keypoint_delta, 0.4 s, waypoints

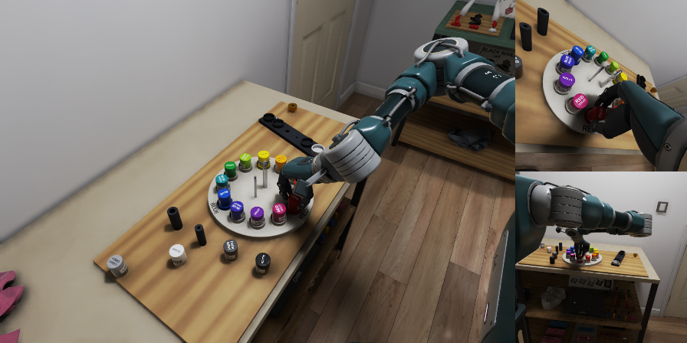R 79 544 457, 0 100 0, -63 0 77, 27, tips 15 24 124, 25 65 126, 6 66 125, -10 43 56, -22 42 51. Base. Camera 609, -1 71 71, 100 1 0

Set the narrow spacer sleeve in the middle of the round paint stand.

R497476499508499490492500509t500496500i500508500m500507500r500498505l500498505 B500500500
